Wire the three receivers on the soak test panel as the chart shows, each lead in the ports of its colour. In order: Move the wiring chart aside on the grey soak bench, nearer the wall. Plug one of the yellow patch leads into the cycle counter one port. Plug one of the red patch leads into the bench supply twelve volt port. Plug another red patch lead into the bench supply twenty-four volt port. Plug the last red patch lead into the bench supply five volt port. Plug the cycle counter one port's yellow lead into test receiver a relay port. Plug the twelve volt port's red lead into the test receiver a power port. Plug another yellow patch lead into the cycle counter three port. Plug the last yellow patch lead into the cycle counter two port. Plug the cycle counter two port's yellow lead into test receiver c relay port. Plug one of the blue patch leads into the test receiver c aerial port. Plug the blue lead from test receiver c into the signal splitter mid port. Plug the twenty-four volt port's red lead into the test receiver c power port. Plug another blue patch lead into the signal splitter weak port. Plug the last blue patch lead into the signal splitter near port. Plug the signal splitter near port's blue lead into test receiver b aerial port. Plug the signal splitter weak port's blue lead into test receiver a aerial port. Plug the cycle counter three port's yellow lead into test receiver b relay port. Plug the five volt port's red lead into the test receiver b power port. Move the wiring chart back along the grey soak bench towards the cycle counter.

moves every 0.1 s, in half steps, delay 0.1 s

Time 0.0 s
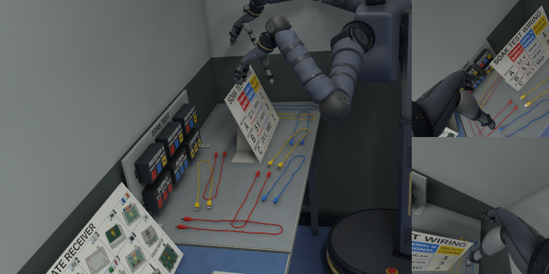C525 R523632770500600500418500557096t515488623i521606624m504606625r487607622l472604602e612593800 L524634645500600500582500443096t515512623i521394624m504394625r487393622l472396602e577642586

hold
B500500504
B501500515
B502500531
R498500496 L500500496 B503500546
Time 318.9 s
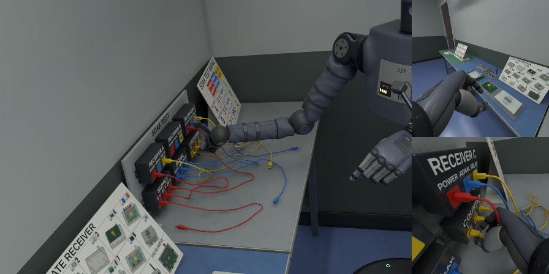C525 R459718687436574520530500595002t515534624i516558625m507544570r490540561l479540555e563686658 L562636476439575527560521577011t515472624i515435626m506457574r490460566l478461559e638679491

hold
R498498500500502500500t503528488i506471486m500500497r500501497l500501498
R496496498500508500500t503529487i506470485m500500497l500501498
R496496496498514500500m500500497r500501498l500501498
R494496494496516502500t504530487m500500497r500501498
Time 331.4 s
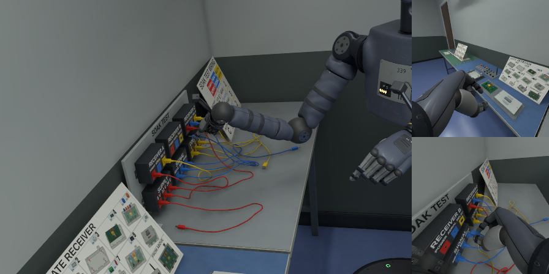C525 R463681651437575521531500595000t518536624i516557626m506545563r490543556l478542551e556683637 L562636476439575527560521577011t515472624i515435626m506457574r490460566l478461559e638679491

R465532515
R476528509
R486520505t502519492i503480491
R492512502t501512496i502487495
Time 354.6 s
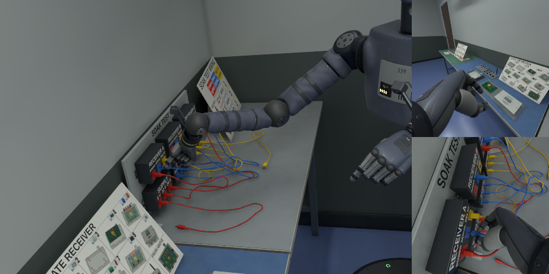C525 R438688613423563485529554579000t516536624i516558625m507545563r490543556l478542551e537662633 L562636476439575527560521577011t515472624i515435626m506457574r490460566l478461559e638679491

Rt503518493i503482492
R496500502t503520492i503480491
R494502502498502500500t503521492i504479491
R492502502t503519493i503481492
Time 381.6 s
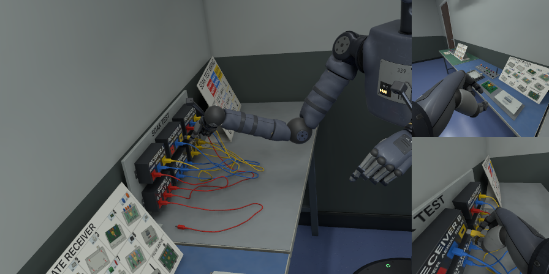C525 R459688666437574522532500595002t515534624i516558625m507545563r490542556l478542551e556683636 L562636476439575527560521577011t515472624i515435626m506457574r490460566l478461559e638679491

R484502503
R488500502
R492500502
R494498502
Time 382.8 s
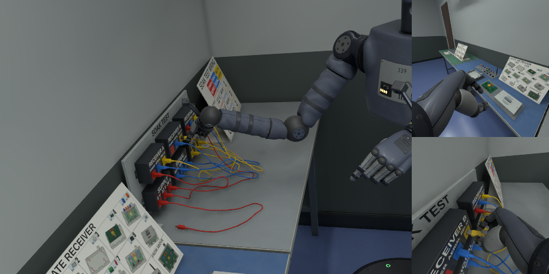C525 R455689666437574522532500595002t515535623i516559626m507545563r490543556l478542551e553681636 L562636476439575527560521577011t515472624i515435626m506457574r490460566l478461559e638679491

R518500495
R514498495
hold
hold
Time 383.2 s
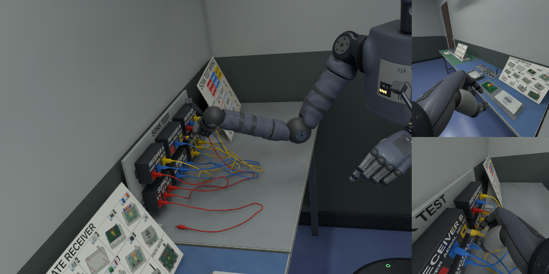C525 R458689665436574521532500595002t517535624i516559626m507545563r490543556l478542551e555683636 L562636476439575527560521577011t515472624i515435626m506457574r490460566l478461559e638679491

hold
hold
hold
R498498500
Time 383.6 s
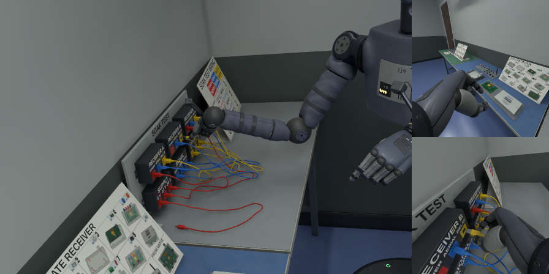C525 R458689665436574521532500595002t517535624i516559626m507545563r490543556l478542551e555683636 L562636476439575527560521577011t515472624i515435626m506457574r490460566l478461559e638679491

R492496500
R488496500
R490498502
R492498502
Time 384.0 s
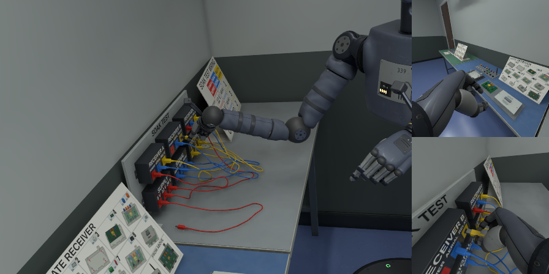C525 R456688665437574522532500595002t517535624i516559626m507545563r490543556l478542551e554682636 L562636476439575527560521577011t515472624i515435626m506457574r490460566l478461559e638679491

R494498502t503521492i504477490
R494500502
R494500502
R494500502
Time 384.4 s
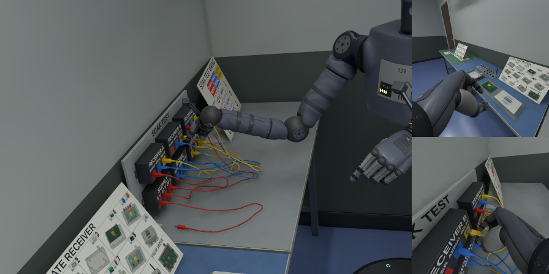C525 R455688666437574522532500595002t516535624i516559626m507545563r490543556l478542551e553681636 L562636476439575527560521577011t515472624i515435626m506457574r490460566l478461559e638679491

hold
hold
R500500502
R508500500
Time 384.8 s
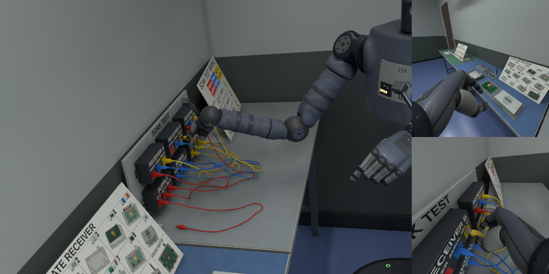C525 R455688666437574522532500595002t516535623i516559626m507545563r490543556l478542551e553681636 L562636476439575527560521577011t515472624i515435626m506457574r490460566l478461559e638679491

R514502495
R518500493
R514498495
hold
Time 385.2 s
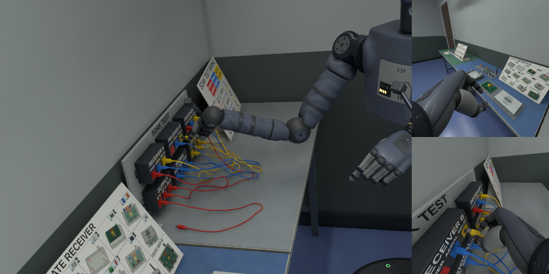C525 R458688665436574521532500595002t517535624i516559625m507545563r490543556l478542551e555682636 L562636476439575527560521577011t515472624i515435626m506457574r490460566l478461559e638679491

hold
hold
hold
R500502502500494502500
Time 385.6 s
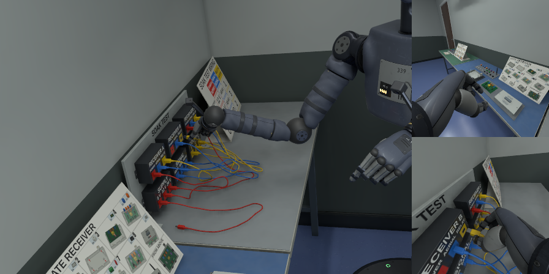C525 R458688665436574521532500595002t517535624i516559625m507545563r490543556l478542551e556683636 L562636476439575527560521577011t515472624i515435626m506457574r490460566l478461559e638679491

R500502502502486504500
R502502504502484506500t501521492i505477489
R502500504502486506500
hold
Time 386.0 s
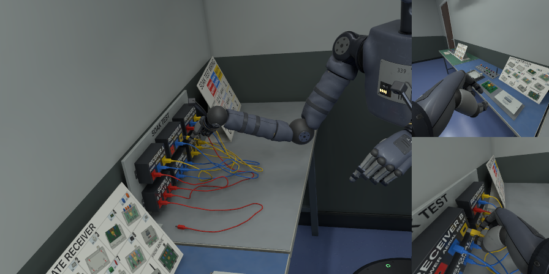C525 R458688665433572517525500597002t517535624i516558625m507545563r490543556l478542551e559685638 L562636476439575527560521577011t515472624i515435626m506457574r490460566l478461559e638679491

hold
hold
R500500498
hold
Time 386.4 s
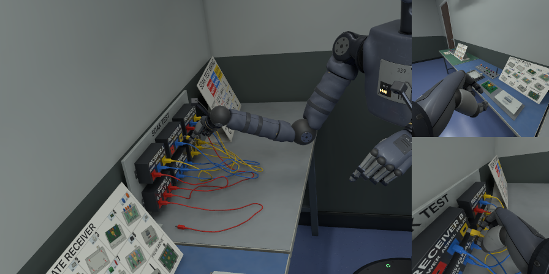C525 R458688665432571515521499598002t517534624i516558625m507545563r490543556l478542551e560686639 L562636476439575527560521577011t515472624i515435626m506457574r490460566l478461559e638679491

R500500498
hold
Rt500522491
hold
hold
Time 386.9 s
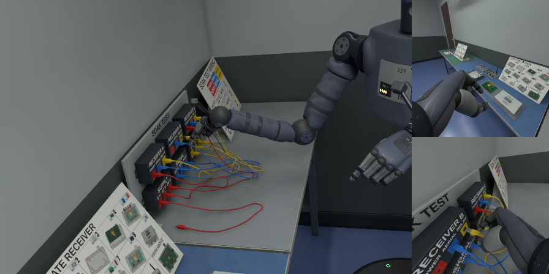C525 R458689665432571515521499598002t517534624i516558625m507545563r490543556l478542551e560686639 L562636476439575527560521577011t515472624i515435626m506457574r490460566l478461559e638679491

R496498502
R490496506
R488496506
R490498504
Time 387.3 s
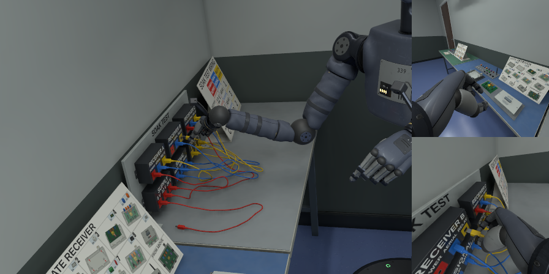C525 R457688665432571515521499598002t516534624i516558625m507545563r490543556l478542551e559686639 L562636476439575527560521577011t515472624i515435626m506457574r490460566l478461559e638679491

R492500502
R494500502
R494500502
R492498502
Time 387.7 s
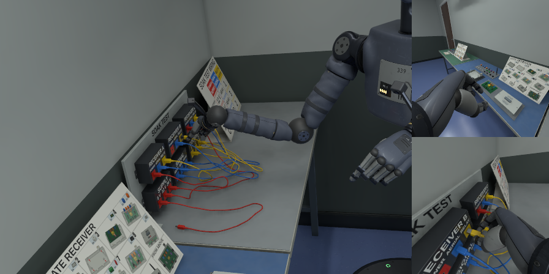C525 R456688666432572515521499598002t516534624i516558625m507545563r490543556l478542551e558685639 L562636476439575527560521577011t515472624i515435626m506457574r490460566l478461559e638679491

hold
hold
hold
R500500500e502502508
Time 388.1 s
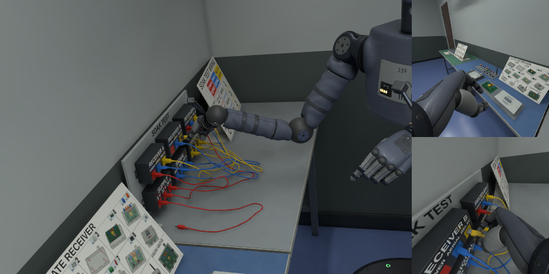C525 R455688666432572516522499598002t514534624i516558625m507545563r490543556l478542551e557684639 L563636476439575527560521577011t515472624i515435626m506457574r490460566l478461559e638679491

R508500498
R514502495
R518500493
R514500495
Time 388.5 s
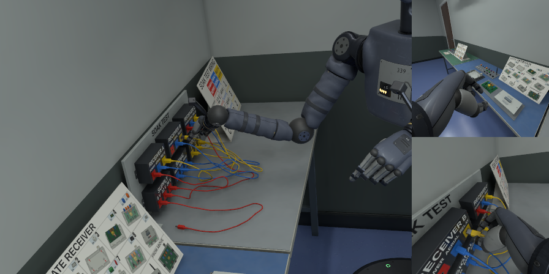C525 R457688666432571515521499598002t515534624i516558625m507545563r490543556l478542551e559685640 L562636476439575527560521577011t515472624i515435626m506457574r490460566l478461559e638679491

hold
hold
hold
hold
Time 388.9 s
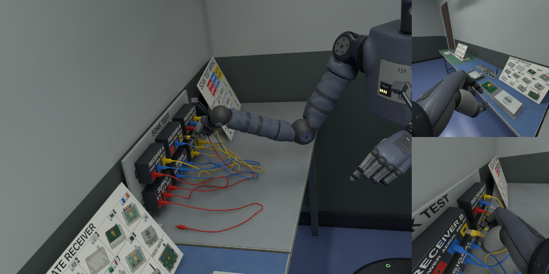C525 R458688665432571515521499598002t515534624i516558625m507545563r490543556l478542551e560686639 L562636476439575527560521577011t515472624i515435626m506457574r490460566l478461559e638679491

hold
R500498502
hold
hold
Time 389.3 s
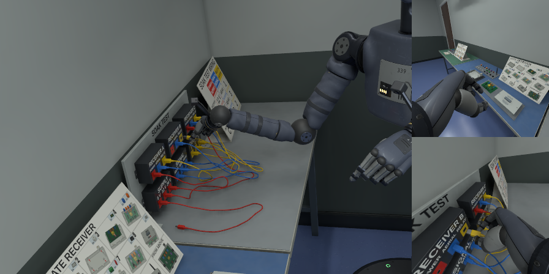C525 R458688665432571515521499598002t515534624i516558625m507545563r490543556l478542551e560686639 L562636476439575527560521577011t515472624i515435626m506457574r490460566l478461559e638679491

hold
R512494498498494502500
R522488497496488502500
R524488501492480504500
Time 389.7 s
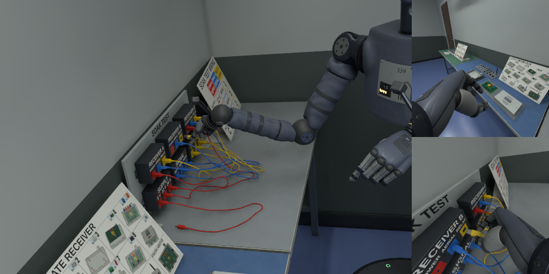C525 R460687665431571513519500598002t515534624i516558625m507545563r490543556l478542551e561687640 L562636476439575527560521577011t515472624i515435626m506457574r490460566l478461559e638679491

R520490503490472506500
R518490505488466506500t504522492i504478491
R516490505488466506500
R516490507488466504500e532512543
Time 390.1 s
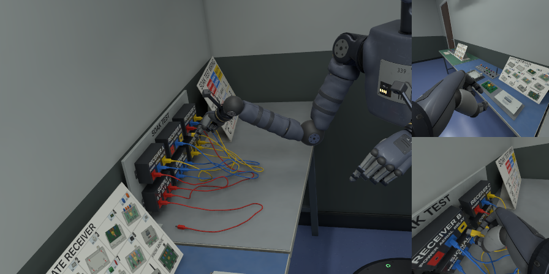C525 R463685665428569496501507600002t515534624i516558625m507545563r490543556l478542551e568691644 L562636476439575527560521577011t515472624i515435626m506457574r490460566l478461559e638679491

R516490507488466504500e528508545
R514490507486468503500e524506543
R514490507486468503500
R514490507488468502500
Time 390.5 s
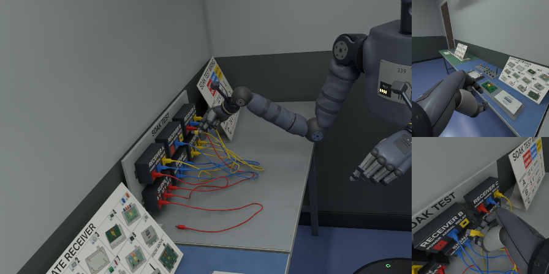C525 R467683665430565469473517595002t516534624i518558626m507545563r490543556l478542551e574693653 L562636476439575527560521577011t515472624i515435626m506457574r490460566l478461559e638679491

R514492507488468500500
R514492505486468499500
R512490506486468499500
R512492506486468499500
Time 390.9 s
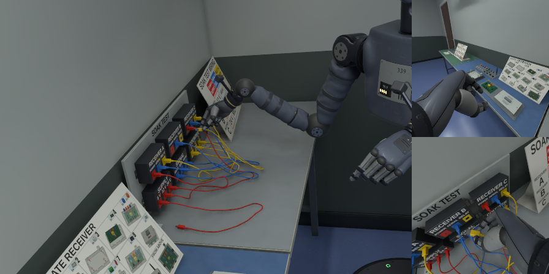C525 R470681666440560447452526584002t516534624i518558626m507545563r490543556l478542551e577693661 L562636476439575527560521577011t515472624i515435626m506457574r490460566l478461559e638679491

R512492506488468498500
R510492506490472496500
R508492504492480496500
R504496502496490498500
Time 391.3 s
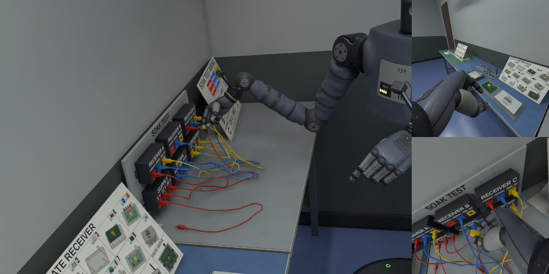C525 R473679666454556431436533569002t516534624i518558626m507545563r490543556l478542551e577690669 L562636476439575527560521577011t515472624i515435626m506457574r490460566l478461559e638679491

R502498500498496500500
hold
hold
R498502498502506500500
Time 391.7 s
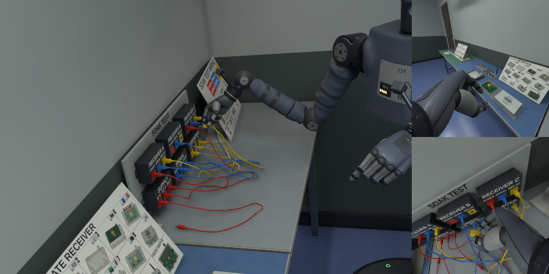C525 R474678666457555429434534567002t516534624i518558626m507545563r490543556l478542551e577690670 L562636476439575527560521577011t515472624i515435626m506457574r490460566l478461559e638679491

R496504498506512500500t504522491i502477489
R494506496510518498500
R494506494512524498500
R492506492512526498500
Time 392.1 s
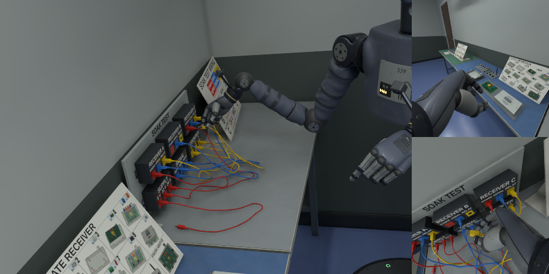C525 R473680666450559436441531575002t516534624i521558625m507545563r490543556l478542551e577690668 L562636476439575527560521577011t515472624i515435626m506457574r490460566l478461559e638679491

R492504494514526497500
R492506494514528495500t505522491i499477489
R490506494512528494500
R490506492512528494500e481496481
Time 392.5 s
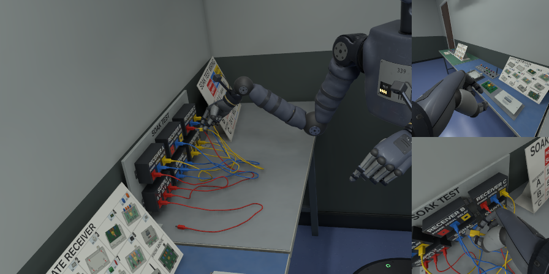C525 R470681665441566454459525588002t517534624i519558625m507545563r490543556l478542551e575691663 L562636476439575527560521577011t515472624i515435626m506457574r490460566l478461559e638679491

R490506492512528494500
R490508494512528494500i502478490
R490508494512528492500
R488506494512528490500
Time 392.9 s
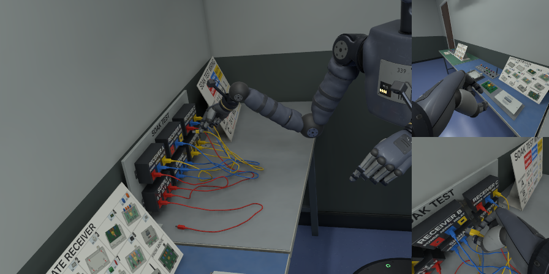C525 R468683665437572472479518596002t519534624i519558625m507545563r490543556l478542551e571691658 L562636476439575527560521577011t515472624i515435626m506457574r490460566l478461559e638679491

R488506492510528490500i500477489
R488506492510530490500
R488506494510530490500
R488506494510530490500
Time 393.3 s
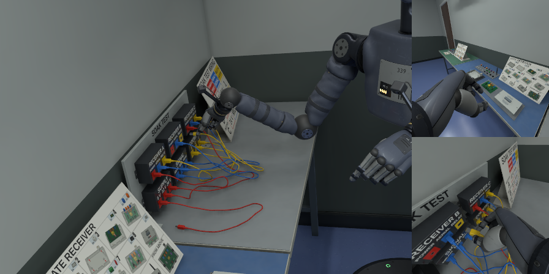C525 R465684664439578492501512599002t519534624i517558625m507545563r490543556l478542551e564688652 L562636476439575527560521577011t515472624i515435626m506457574r490460566l478461559e638679491

R488506496508530488500i503478490
R486506497508530488500
R486506497508530488500
R488504496506526490500
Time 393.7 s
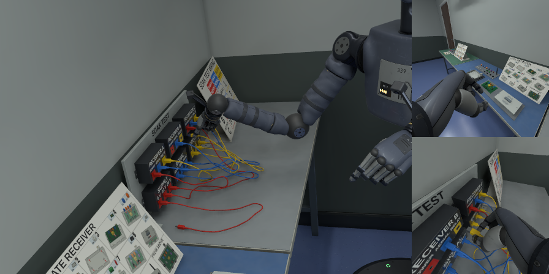C525 R463686664446583510524505597002t520534624i516558625m507545563r490543556l478542551e555683645 L562636476439575527560521577011t515472624i515435626m506457574r490460566l478461559e638679491

R490502498504520490500t500522492
R490502500502516492500
R488504502500512496500
R488504504500506498500t499522491
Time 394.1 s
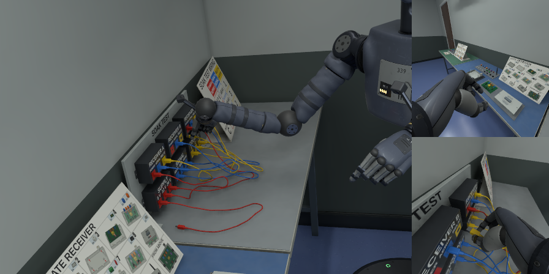C525 R461687664453586519538500592002t520534624i516558625m507545563r490543556l478542551e548677641 L562636476439575527560521577011t515472624i515435626m506457574r490460566l478461559e638679491

R488506504
hold
hold
Rt498522491
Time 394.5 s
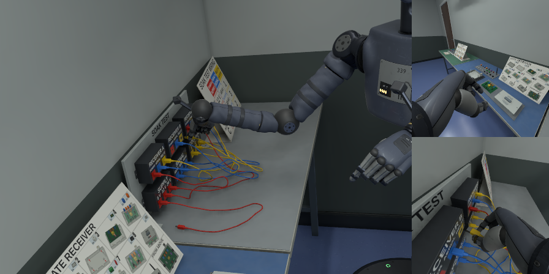C525 R459688665454587520540500592002t520534624i516558625m507545563r490543556l478542551e546674640 L562636476439575527560521577011t515472624i515435626m506457574r490460566l478461559e638679491

R500500500
hold
hold
R498500502500494500500
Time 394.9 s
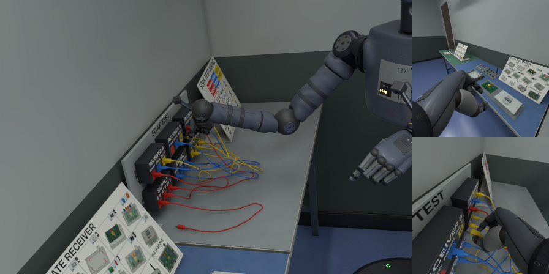C525 R459688665454587520540500592002t518534624i516558625m507545563r490543556l478542551e546674640 L562636476439575527560521577011t515472624i515435626m506457574r490460566l478461559e638679491

R498500502500486502500
R498500504502480502500e515516523
R496500504502478502500
R496500504500480502500
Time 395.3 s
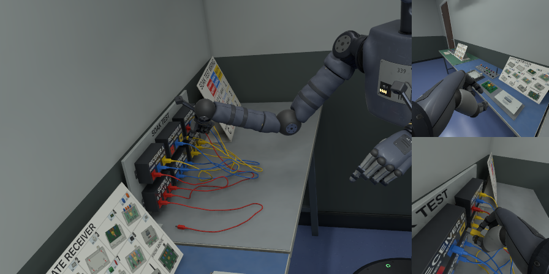C525 R458688665452586516532500595002t518534624i516558625m507545563r490543556l478542551e548676642 L562636476439575527560521577011t515472624i515435626m506457574r490460566l478461559e638679491

R498500502500486502500
hold
Rt499522492
hold
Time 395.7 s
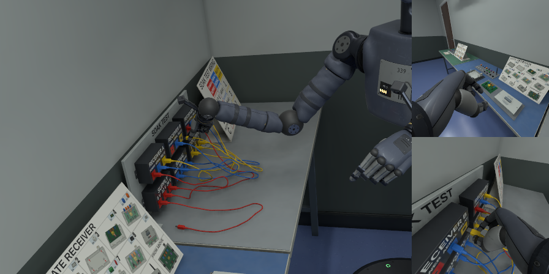C525 R458688666450586511521500598002t518534624i516558625m507545563r490543556l478542551e550679645 L562636476439575527560521577011t515472624i515435626m506457574r490460566l478461559e638679491

hold
hold
hold
hold
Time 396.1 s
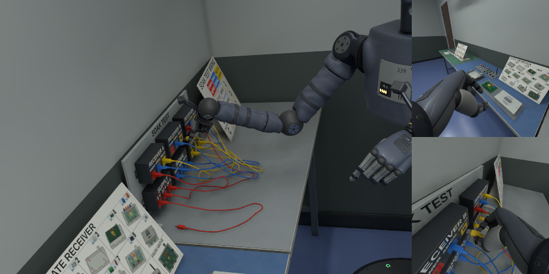C525 R458688666449586511522500598002t515534624i516558625m507545563r490543556l478542551e550679645 L562636476439575527560521577011t515472624i515435626m506457574r490460566l478461559e638679491

R496502500500508500500
R494502502500516500500
R494500502
R496498502500504500500
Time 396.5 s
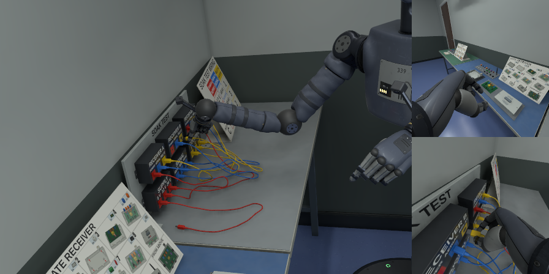C525 R457688666450585515528500596002t515534624i516558625m507545563r490543556l478542551e549677644 L562636476439575527560521577011t515472624i515435626m506457574r490460566l478461559e638679491

R494498502
R494498504
R494500502
R494502502t503523491
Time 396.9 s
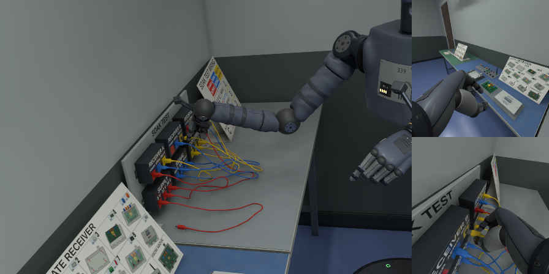C525 R456688667450586515529500596002t515534624i516558625m507545563r490543556l478542551e547676643 L562636476439575527560521577011t515472624i515435626m506457574r490460566l478461559e638679491

R494500502
R494498502
hold
hold
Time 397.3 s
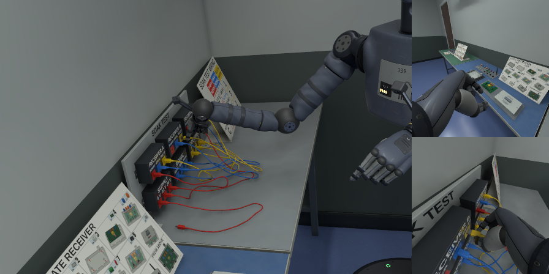C525 R455688667451586515529500596002t515534624i516558625m507545563r490543556l478542551e547675643 L562636476439575527560521577011t515472624i515435626m506457574r490460566l478461559e638679491

R496502500
hold
hold
R496500500
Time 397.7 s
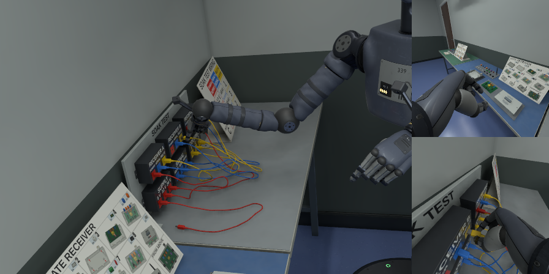C525 R455688667451586515529500596002t515534624i516558625m507545563r490543556l478542551e547675643 L562636476439575527560521577011t515472624i515435626m506457574r490460566l478461559e638679491

R494500500
hold
R492502500
hold
